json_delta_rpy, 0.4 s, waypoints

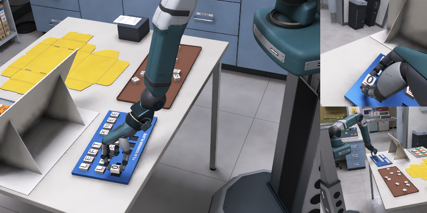R 654 143 41, 15 41 -90, 94 -34 0, 13, tips 15 26 124, 15 64 125, 7 44 63. Base. Camera 689 1049 937, -16 -78 -61, -97 23 -5

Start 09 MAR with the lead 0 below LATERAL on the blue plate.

{"arm": {"position": {"x": 0.7, "y": -0.5, "z": -11.5}, "rotation": {"roll": 2.6, "pitch": -0.9, "yaw": -2.7}, "grip": 0.00, "thumb": {"thumb_x": 0.8, "thumb_y": 13.2, "thumb_z": -3.2}, "index": {"index_x": 2.0, "index_y": -12.2, "index_z": -3.5}, "middle": {"middle_x": 0.0, "middle_y": 0.1, "middle_z": 0.0}}}
